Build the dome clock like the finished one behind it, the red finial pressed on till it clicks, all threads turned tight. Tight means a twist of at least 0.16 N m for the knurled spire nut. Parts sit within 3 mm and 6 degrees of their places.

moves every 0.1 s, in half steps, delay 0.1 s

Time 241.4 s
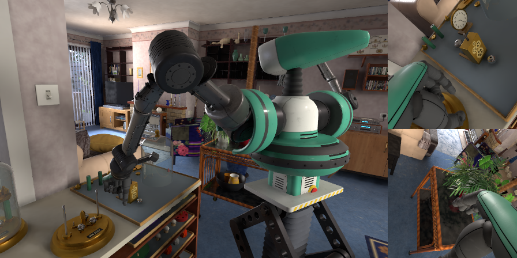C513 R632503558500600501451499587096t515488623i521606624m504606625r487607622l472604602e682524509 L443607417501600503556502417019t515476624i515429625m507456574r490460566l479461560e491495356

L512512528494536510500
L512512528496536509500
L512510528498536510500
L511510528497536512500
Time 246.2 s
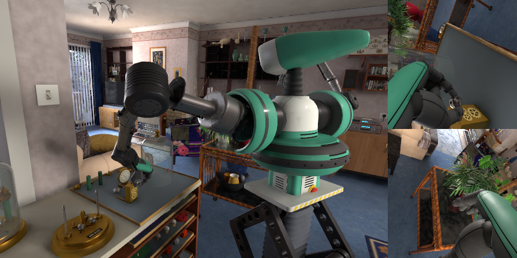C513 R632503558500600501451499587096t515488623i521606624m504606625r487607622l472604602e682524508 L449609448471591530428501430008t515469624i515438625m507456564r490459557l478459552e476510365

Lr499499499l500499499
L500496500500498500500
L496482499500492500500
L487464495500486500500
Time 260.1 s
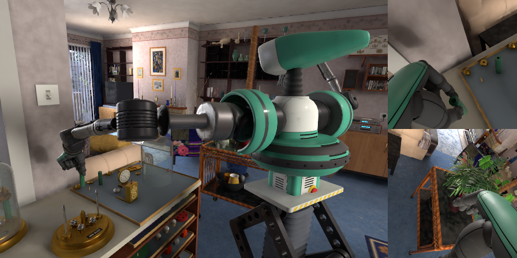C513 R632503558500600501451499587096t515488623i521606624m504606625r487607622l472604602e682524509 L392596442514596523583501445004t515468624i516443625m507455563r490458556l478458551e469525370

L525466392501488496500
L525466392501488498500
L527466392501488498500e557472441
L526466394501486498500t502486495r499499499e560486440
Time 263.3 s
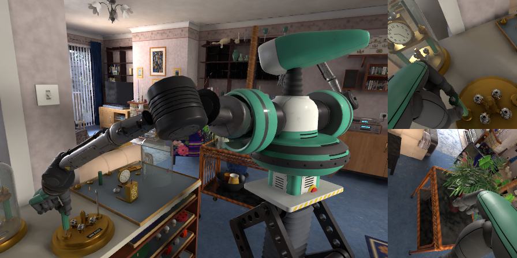C513 R632503558500600501451499587096t515488623i521606624m504606625r487607622l472604602e682524508 L406604389509596527594501465004t516468624i516442625m507455563r490457556l478458551e494517343

L500520500t502489497i502510497
L500512500t501496499i501503499
Lt500501500i500499500
hold
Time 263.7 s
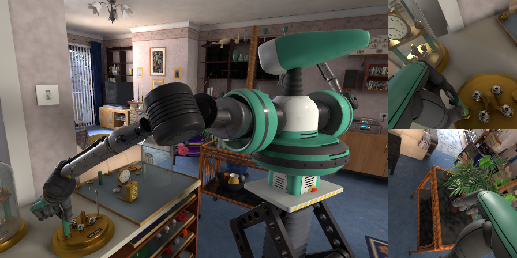C513 R632503558500600501451499587096t515488623i521606624m504606625r487607622l472604602e682524508 L406608389508596527594502465005t516468624i516442626m507455563r490457556l478458551e493520343

L500500500t499502500i499499500
Lt500502500i500498500
Lt500505500i499493500m500500502r500501501l500501501
Lt500504500m500499504r500501502
Lt499502500m500501506r500500505l501502505
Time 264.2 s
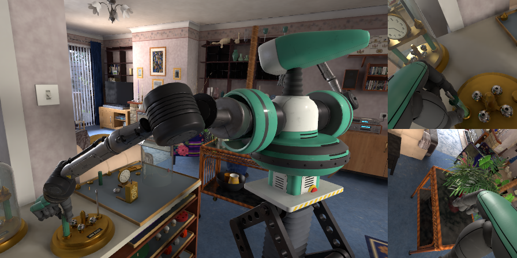C513 R632503558500600501451499587096t515488623i521606624m504606625r487607622l472604602e682524508 L406608389508596527594502465013t516473624i515436626m507455564r490458556l478459551e493520343

Lt500499500m500501503r500501504l501501504
L500488500m500502505r500502507l501501506
L500472500t500499500m499501505r500501505
L500452500m499500505r500500504l501501503e511470500
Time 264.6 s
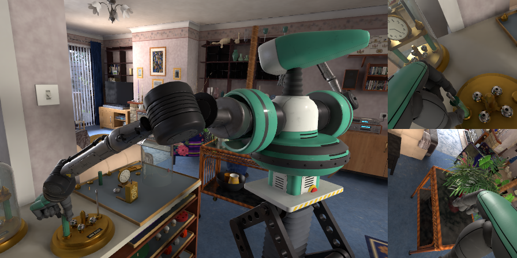C513 R632503558500600501451499587096t515488623i521606624m504606625r487607622l472604602e682524508 L406606389508596527594502465013t515473624i515433626m507457570r490460563l479460557e493519343

L502436501t500501500i500499499m500500502r500500502e514462501
L499430514501502498500t500502500m500500501l500500501e511464504
L493432534i500499500e500470511
L487462561503504499500e481482521
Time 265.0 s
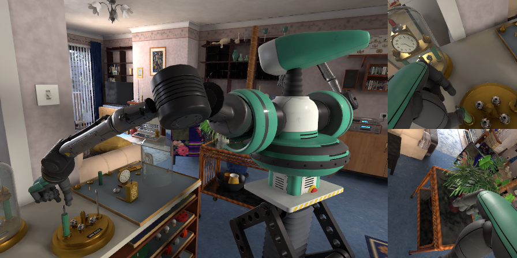C513 R632503558500600501451499587096t515488623i521606624m504606625r487607622l472604602e682524509 L406593391509596527593502464015t515474624i515433625m506457574r490460566l479461559e495512344

L482502583505506498500e460500532
L481526598505506498500e446514539
L480532600505506498500
L481532598505506498500
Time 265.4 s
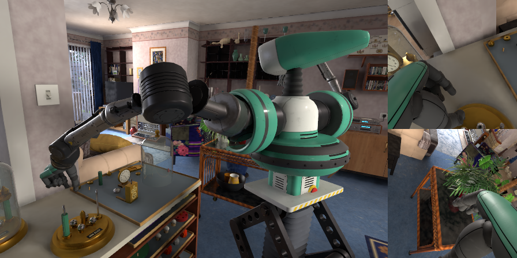C513 R632503558500600501451499587096t515488623i521606624m504606625r487607622l472604602e682524509 L402593409511595529592501460016t515475624i515432626m506457574r490460566l478461560e488511350

L484530597504504500500
L483528599503504499500
L485528599503506499500
L485526599504504500500
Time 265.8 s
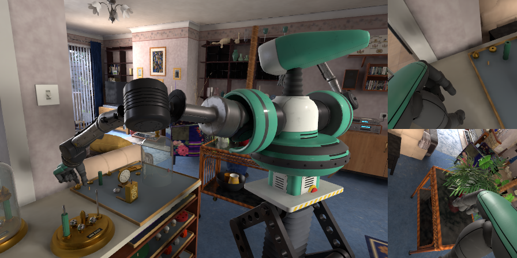C513 R632503558500600501451499587096t515488623i521606624m504606625r487607622l472604602e682524509 L398600431515594531590500456016t515475624i515432626m506457574r490460566l478461560e477518360

L485522599504504500500
L485518599505504498500
L484516601505504498500
L486514602503504499500
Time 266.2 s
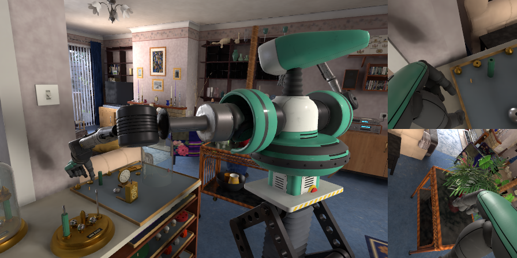C513 R632503558500600501451499587096t515488623i521606624m504606625r487607622l472604602e682524509 L395604453518593534588500453016t515475624i515432626m506457574r490460566l478461560e469532370

L488512603503504499500
L487510598
L490510593504502500500
L492508576504504500500
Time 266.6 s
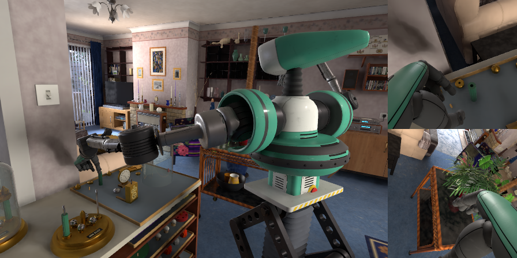C513 R632503558500600501451499587096t515488623i521606624m504606625r487607622l472604602e682524509 L392607474520592535587500451016t515475624i515432626m506457574r490460566l478461560e465548386

L494510554
L495506528
L498502510
hold
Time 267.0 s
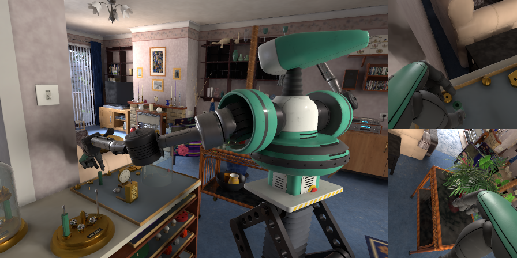C513 R632503558500600501451499587096t515488623i521606624m504606625r487607622l472604602e682524509 L390609485521591536586500449016t515475624i515432626m506457574r490460566l478461560e465554400

L501498498500500500500
hold
L500500500
L498508499
L498522499
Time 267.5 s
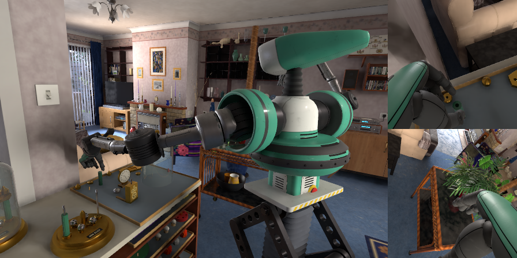C513 R632503558500600501451499587096t515488623i521606624m504606625r487607622l472604602e682524509 L391609485521591536586500449016t515475624i515432626m506457574r490460566l478461560e465554400

L500528500
L500528500i500502500
L500522500t500496501i500506500
L500514500
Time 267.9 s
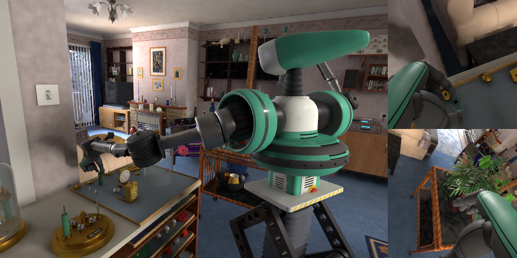C513 R632503558500600501451499587096t515488623i521606624m504606625r487607622l472604602e682524509 L390614485521591536586500449016t515475624i515432626m506457574r490460566l478461560e465556402

L500508500t500495500i501506500
Lt500494500i501506500
Lt500494500i501506500
Lt500499500i500502500
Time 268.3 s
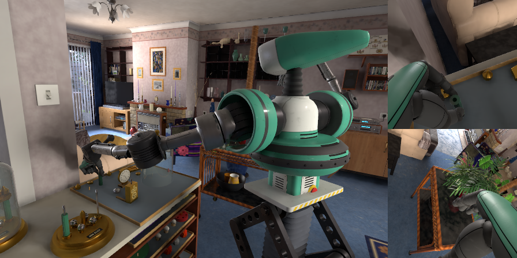C513 R632503558500600501451499587096t515488623i521606624m504606625r487607622l472604602e682524509 L390616485521591536586500449007t515470625i516439626m506457574r490460566l478461560e466557403

Lt500494498i501507498r500500499
Lt501489496i502512495m500500497r500500497l501500497
Lt501485495i502515494
L500494500m500500497r500500497
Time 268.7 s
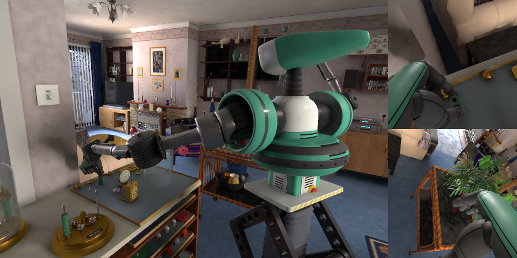C513 R632503558500600501451499587096t515488623i521606624m504606625r487607622l472604602e682524509 L390616485521591536586500449004t515469625i516442626m506457573r490460565l479461559e466557403

L500486500t501485495i502514495m500500497r500500497l501500498
L500476500t501488497i502511497m500500497l501500498
L502466501t501493498i501507498m500500497r500500497l500500498
L502462501i501507498m500500497l500500498
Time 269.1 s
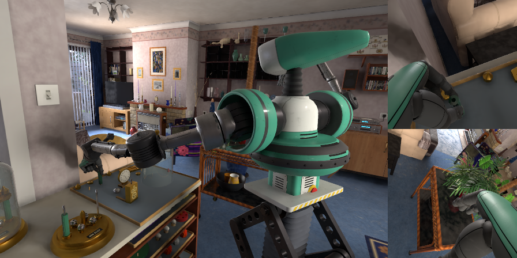C513 R632503558500600501451499587096t515488623i521606624m504606625r487607622l472604602e682524509 L390614485521591536586500449004t515468624i516442626m506457569r490460561l479461555e465556402

L501466498m500500497r500499498l500499498
L500476500m500499498
Ll500499499
L500498500r500499499
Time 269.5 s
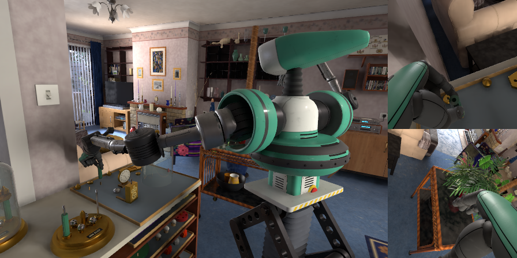C513 R632503558500600501451499587096t515488623i521606624m504606625r487607622l472604602e682524509 L390607485521591536586500449005t515468624i516441626m506456566r490459559l479460553e465553400

hold
hold
L504490489
L511478472
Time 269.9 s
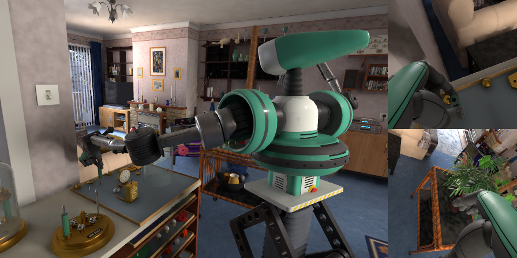C513 R632503558500600501451499587096t515488623i521606624m504606625r487607622l472604602e682524509 L390607484521591536586500449005t515468624i516441626m506456565r490459558l479459553e464553400

L520468450
L530466430499502502500t501492498i501508497
L534466419t501490498i501510497m500500499r499499499l500499499
L538466414t501488497i501511496m500500498
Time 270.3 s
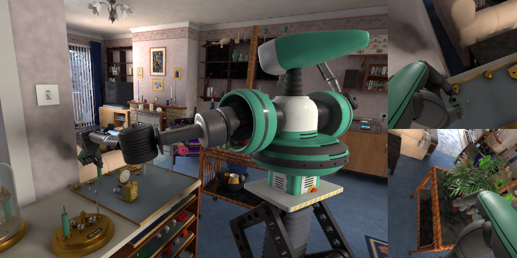C513 R632503558500600501451499587096t515488623i521606624m504606625r487607622l472604602e682524509 L395600472520591536586501449005t515468624i516442626m506455565r490458558l478459553e465547385

L539466412501502498500t501487496i502512496r500499499
L537466411t501486495i502514495r500499499l500500499e530404434
L535466411500502500500t502485495e539416440
L536466409e546426443
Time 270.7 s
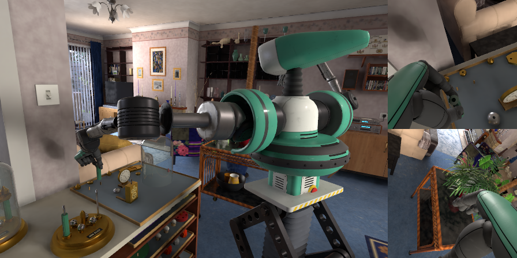C513 R632503558500600501451499587096t515488623i521606624m504606625r487607622l472604602e682524509 L404593454520591535586501449004t515468624i516442626m506455563r490457557l478458551e470527368

L536466407501498498500
L534464408t501486496r500500499
L533462410500496500500
L535464411
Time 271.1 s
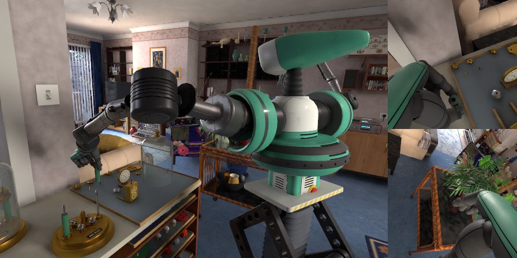C513 R632503558500600501451499587096t515488623i521606624m504606625r487607622l472604602e682524509 L412586434519591536587502450004t515468624i516442626m506455563r490457556l478459551e482513356

L533468416498498499500
L527472425498498499500
L521482442
L515494461m500499499
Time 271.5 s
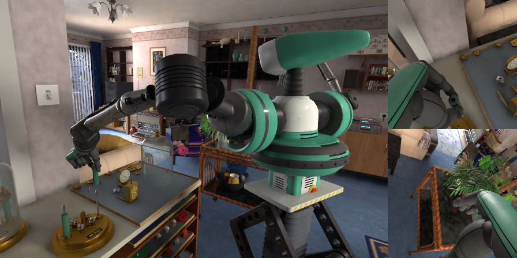C513 R632503558500600501451499587096t515488623i521606624m504606625r487607622l472604602e682524509 L418580417518592536588502452004t515467624i516442626m506455563r490457556l478459551e496507346

L506500479t501488497i502512496
Lt501492498i501508497
Lt501494498i501507498m500501501r500500501l501500501
L500498500t501493498
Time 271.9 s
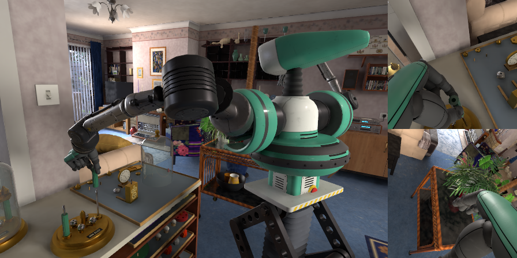C513 R632503558500600501451499587096t515488623i521606624m504606625r487607622l472604602e682524509 L420580413518592536588501452005t515468624i516442626m506454563r490457556l478459551e500508343

Lm500501502r500500501
L500504500r500500501l500500501
L502512501499498497500
L502516501
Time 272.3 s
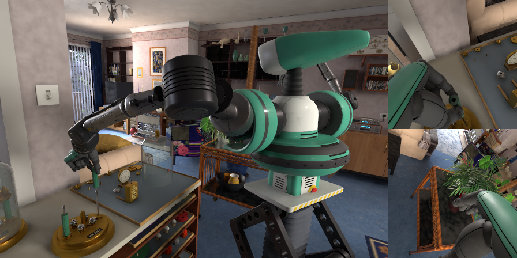C513 R632503558500600501451499587096t515488623i521606624m504606625r487607622l472604602e682524509 L420580413518592536588501452005t515468624i516441626m506456565r490457557l478459552e499508343

L500514500
L500510500
L500510500
hold
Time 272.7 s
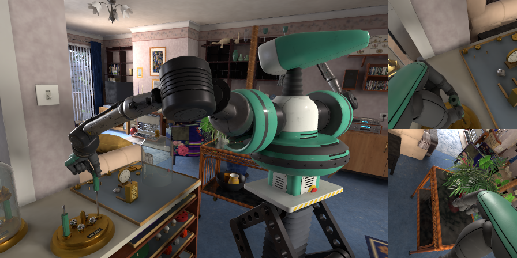C513 R632503558500600501451499587096t515488623i521606624m504606625r487607622l472604602e682524509 L420583413519592536588500453005t516468624i516441626m506456565r490457558l478459552e499508343

hold
L499502502
Lt500497499i501503499
Lt499502502i500498502m500501510r500503508l501502507
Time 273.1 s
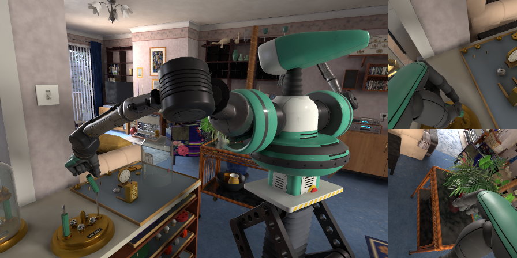C513 R632503558500600501451499587096t515488623i521606624m504606625r487607622l472604602e682524509 L420584413519592535588500453000t516462623i517448624m506456565r490457558l478459552e498509343

Lt499500502i500499502
Lt499499501i499501501
L501502498t500495500i500503500r500500502
L500514500t500495500
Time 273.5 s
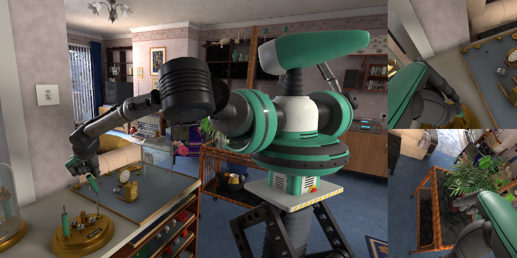C513 R632503558500600501451499587096t515488623i521606624m504606625r487607622l472604602e682524509 L420584413519592535588500453000t515462624i516447626m506457574r490460565l479461559e498509343

L500520500t500498499i500503499
Lt500495498i501506498m500500498r500499499l500500499
Lm500500497r500500497l500500498
Lt500495499i500503499m500500497r500500497l500500497
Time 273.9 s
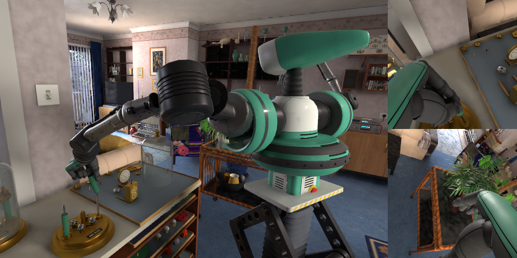C513 R632503558500600501451499587096t515488623i521606624m504606625r487607622l472604602e682524509 L420587413519592535588500453000t515461624i517450625m506457573r490460565l479461559e497510343

Li500501500r500500498l500500499
Lt500496499r500499500
Lt501494498i501503499
Lm500500499r500500499l501500499
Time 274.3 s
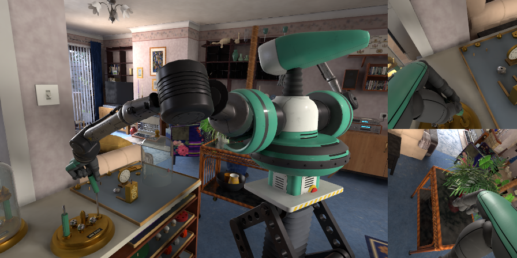C513 R632503558500600501451499587096t515488623i521606624m504606625r487607622l472604602e682524509 L420587413519592535588500453000t515460625i517449626m506457571r490459563l478461557e497510343

Lt500496499i500503499r500500499l501500499
Lt500505500i499494501m500500501r500500501l500500501
Lt500513500i499485500m500500503r500500502
Lt500515500i499483500m500500504l500500502
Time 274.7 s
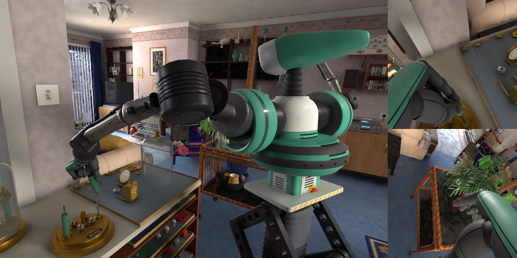C513 R632503558500600501451499587096t515488623i521606624m504606625r487607622l472604602e682524509 L420587413519592535588500453000t515462624i516446626m506457571r490459563l479461557e497510343

Lr500500502l500500502
Li499494500
hold
hold
